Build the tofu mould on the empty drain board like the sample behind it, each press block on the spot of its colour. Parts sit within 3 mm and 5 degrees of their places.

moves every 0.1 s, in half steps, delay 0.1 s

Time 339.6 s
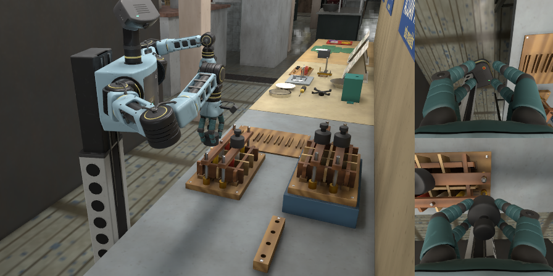C523 R503622539499600499460499408033t519476629i519525630m481526630r481475630e467587472 L499619703500600501589500454028t518522631i519478631m481478631r481521631e425579711

R543500647
R539510640
R534520626501498497500
R523536598
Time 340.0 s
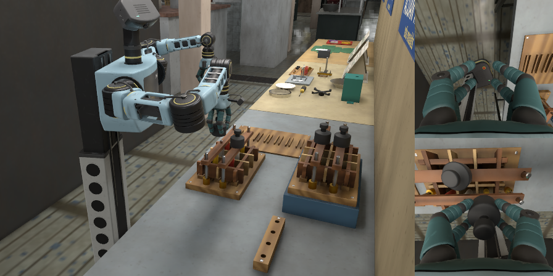C523 R510623562499600499460499408033t519476629i519525630m481526630r481475630e484584489 L499619704500600501589500454028t518522631i519478631m481478631r481521631e424579711

R513546566
R507546536
R503536515502500499500i501466485m501465484r501535484
R501522504i501466485m501465484r501535484
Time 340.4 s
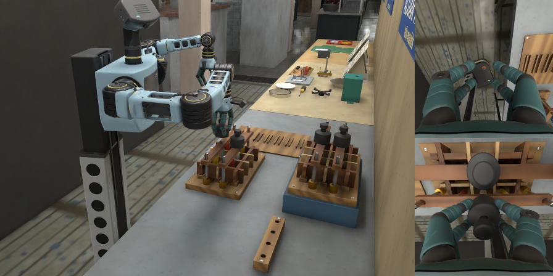C523 R513630573500600499461499408033t519476629i519525630m481526630r481475630e490586500 L499619704500600500589500454028t518522631i519478631m481478631r481521631e424579711

Ri501466485m501465484r501535484
Ri501466485m501465484r501535484
Rt499520494i501466485m501465484r501535484
R496494498i501466485m501465484r501535484
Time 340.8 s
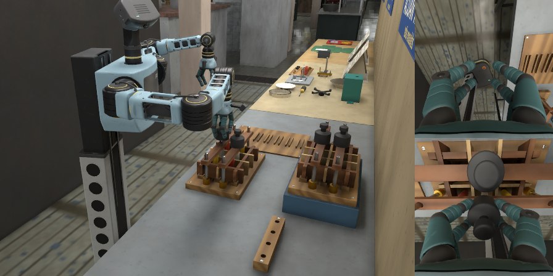C523 R513633573500600499461499408033t519476629i519525630m481526630r481475630e490587501 L499619704500600500589500454028t518522631i519478631m481478631r481521631e424579711

Ri501466484m501465483r501535483
Ri501467485m501466484r501534484
Rt499519493i502467485m502466484r502534484
Ri502468486m502467485r502533485
Rt499519494i502468486m502467485r502533485
Ri502468486m502467485r502533485
Rt499518494i502468486m502467485r502533485
R496494498i502468486m502467485r502533485
R495494496i502469486m502467485r502532485
Ri502469486m502467485r502532485
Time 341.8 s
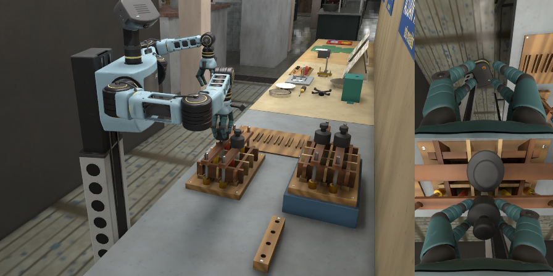C523 R513632573500600499461499408033t519476630i519525630m481526630r481475630e490587501 L499619704500600500589500454028t518522631i519478631m481478631r481521631e424579711

Ri502468486m502467485r502533485
Ri502468486m502467485r502533485
Ri502468486m502467485r502533485
Ri502468486m502467485r502533485
Ri502468486m502467485r502533485
R496496498i502468486m502467485r502533485
R495498496501500497500i502468486m502467485r502533485
R495502496502500496500i502468486m502467485r502533485
R495506496i502468486m502467485r502533485
